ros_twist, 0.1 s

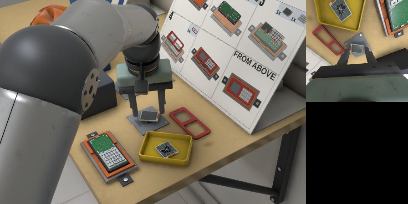R 534 425 37, 8 10 -99, -89 45 -3, 49. Camera 213 -173 571, 39 69 -61, 85 -52 -5

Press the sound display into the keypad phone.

twist: {linear: {x: 0.006, y: 0.001, z: 0.013}, angular: {x: -0.29, y: -0.02, z: 1.63}}
gripper: {position: 0.049}
